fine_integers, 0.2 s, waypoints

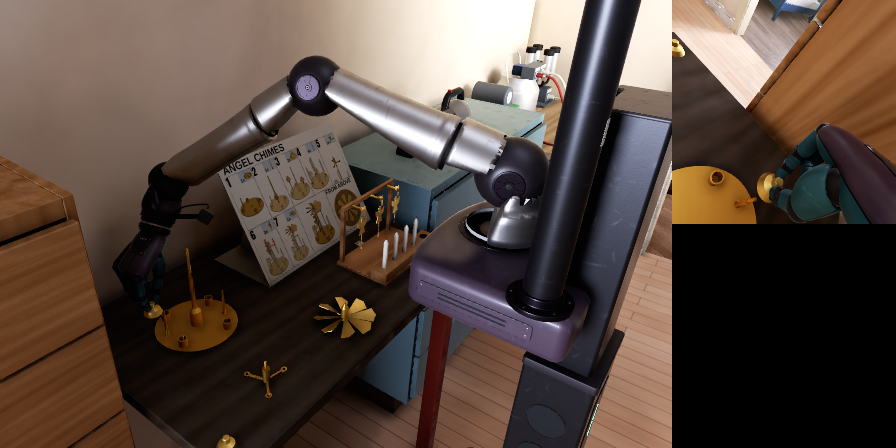R 591 356 99, 1 0 -100, -24 97 0, 1, tips 15 35 124, 16 56 125, 7 45 63, -10 43 56, -22 42 51. Base. Camera -196 796 740, 53 -69 -49, -79 -62 2
59059,35588,9895,-3798,31085,45,102,1488,3483,12439,1599,5621,12548,664,4549,6264,-1004,4268,5569,-2182,4161,5071,0,0,0

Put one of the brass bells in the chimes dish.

58542,33720,10184,-7982,30389,79,0,1608,4624,12104,1807,4554,12200,662,4557,6212,-1013,4327,5552,-2108,4089,5101,-9,-15,-1
